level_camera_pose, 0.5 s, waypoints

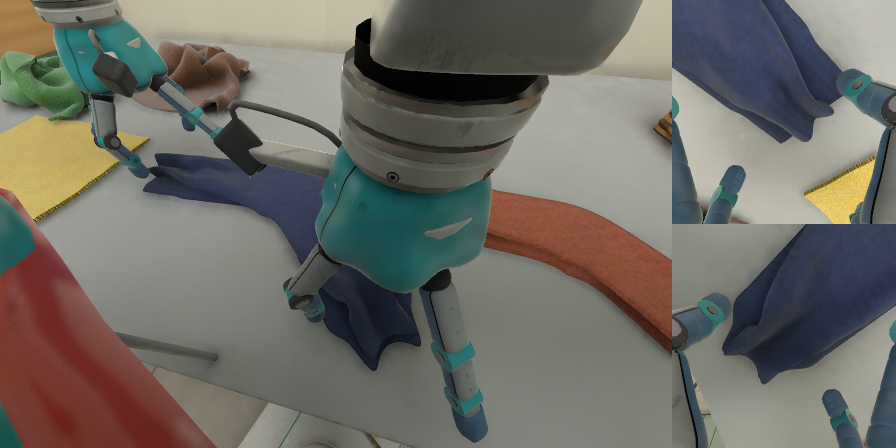R 32 181 84, 0 100 0, 90 0 43, 89, tips 0 -52 123, 95 0 110, 0 51 123, -97 0 108. L -224 182 279, -1 100 0, -16 0 -99, 90, tips 0 52 123, 95 0 110, 0 -51 123, -91 0 113. Base. Head 34 52. Camera 225, 0 78 62, 100 0 0
R508545271500600500590500543089t500500500i500500500m500500500r500500500 L444545320499600500484500401090t500500500i500500500m500500500r500500500 B500500500 E500500

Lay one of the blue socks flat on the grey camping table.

R508537271500600500590500543090i501500499 L444537320499600500484500401090i502500498r496500496
